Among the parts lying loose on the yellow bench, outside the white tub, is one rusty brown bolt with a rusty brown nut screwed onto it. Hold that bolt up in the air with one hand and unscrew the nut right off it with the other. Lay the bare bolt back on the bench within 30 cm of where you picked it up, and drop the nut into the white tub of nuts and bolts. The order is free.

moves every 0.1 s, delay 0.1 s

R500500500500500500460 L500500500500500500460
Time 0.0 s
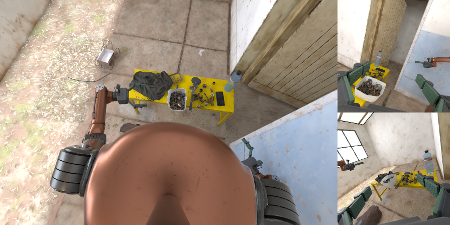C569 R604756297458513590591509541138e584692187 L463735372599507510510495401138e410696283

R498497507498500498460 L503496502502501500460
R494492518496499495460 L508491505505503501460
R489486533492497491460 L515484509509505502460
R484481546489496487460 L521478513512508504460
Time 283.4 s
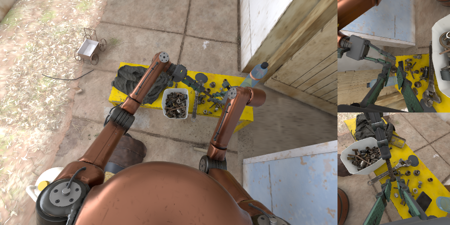C568 R565704353468585542548476585020e552694259 L544697363584543466458590510021e448669306

L499499500431464529500
L499499500431464529500
L499499500431464529500
L499499501432464529500
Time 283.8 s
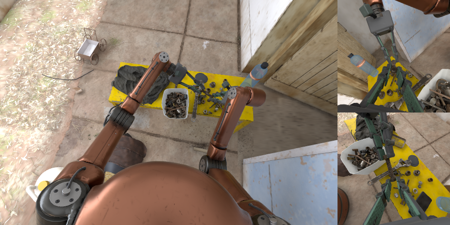C568 R565704353468585542547476585020e552694259 L544697363583543466446553435021e448669306

L499499501432464529500
L498498501432464529500
L498499501431464529500
L498499501435465528500
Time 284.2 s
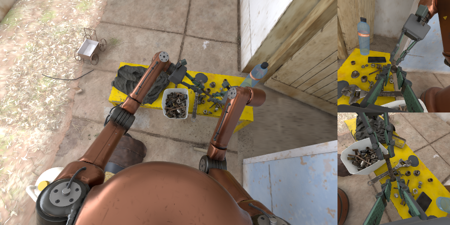C568 R565704353468585542547476585020e552694259 L544697363583543465472478406021e448669306

L498499501451474521500
hold
hold
hold
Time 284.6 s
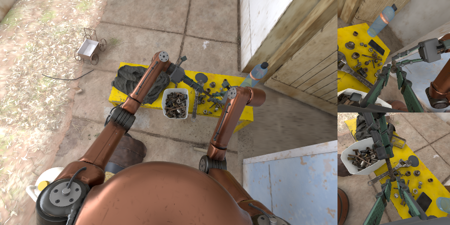C568 R565704353468585542547476585020e551694259 L544697363583543465499438421021e449669306

hold
hold
L499499500500499500510
hold
hold
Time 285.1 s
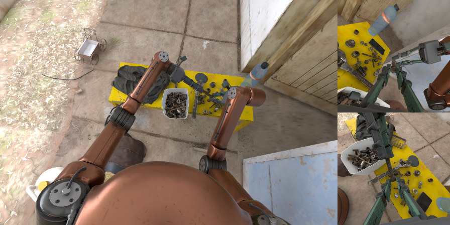C568 R565704353468585542547476585020e552694259 L544697363583543466500437422023e449670306

hold
L500500500504502499500
L500500500521511492500
L501500499540521483500
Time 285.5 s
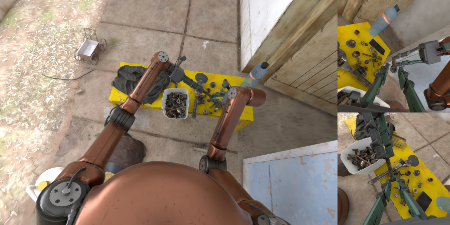C568 R565704353468585542547476585020e552694259 L543697364583543466500438421031e448670306

L501500499557530476500
L501500499565534473500
L501500499568535471500
L502500499568535471500
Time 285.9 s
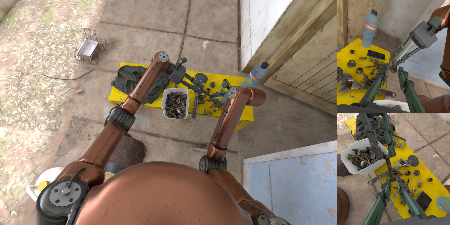C568 R565704353468585542547476585020e552694259 L544697363583544466466493406031e448670306

L501500499568536471500
L501500499569536471500
L500499499569536471500
L500500500569536471500
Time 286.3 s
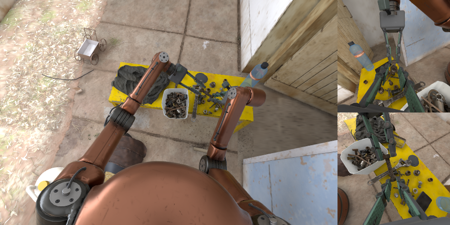C568 R565704353468585542547476585020e552694259 L544697363584543466445564446031e448670306

L500500500569536471500
L500500500569536471500
L500499500569536471500
L500499500569536471500
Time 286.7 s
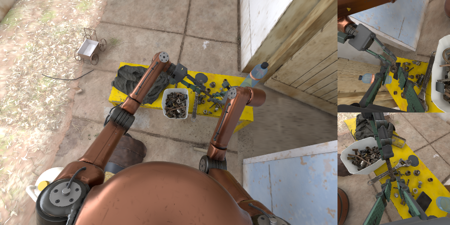C568 R565704353468585542547476585020e552694259 L544697363584543466464590525031e448669306

L500499500569536471500
L500499499569536471500
L500499499568536471500
L500499499568536471500
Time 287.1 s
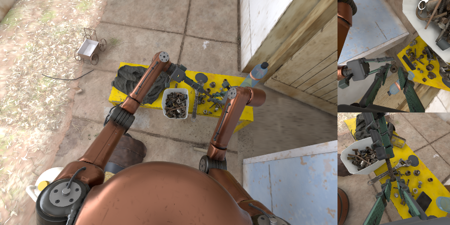C568 R565704353468585542547476585020e552694259 L544697363583543466509551585031e448669306

L500500500568535471500
L500500500569535471500
L500500500569535471500
L500500500569536471500
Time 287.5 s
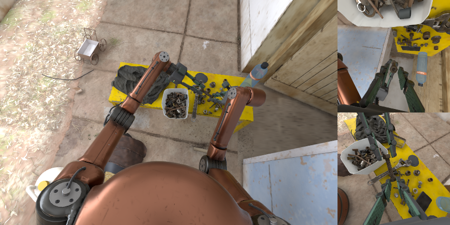C568 R565704353468585542547476585020e552694259 L544697363583543466547477585031e448669306

L500499500569536471500
L499499500566534472500
L499499500549525479500
L499500499529515488500
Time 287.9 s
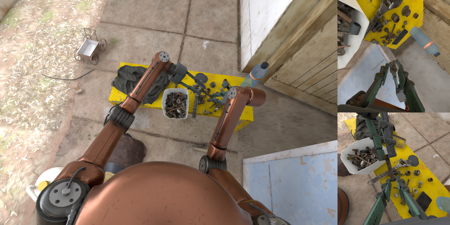C568 R565704353468585542547476585020e552694259 L544697363583543466553419525031e448669306

hold
hold
L500499500
hold
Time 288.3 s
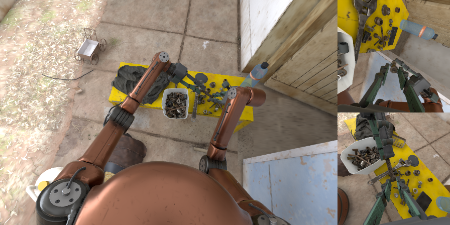C568 R565704353468585542547476585020e552694259 L544697363583544466548413506031e447669306

L500499500500500500486
hold
hold
hold
hold
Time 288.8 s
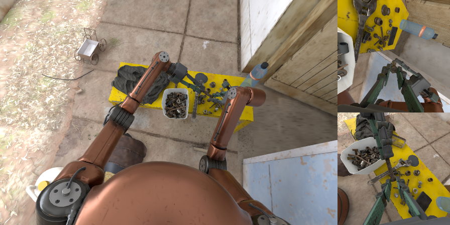C568 R565704353468585542547476585020e552694259 L544697363583544466548413506021e448669306

hold
L500500500497498501500
L500499500480490508500e497499502
L500499500460479517500
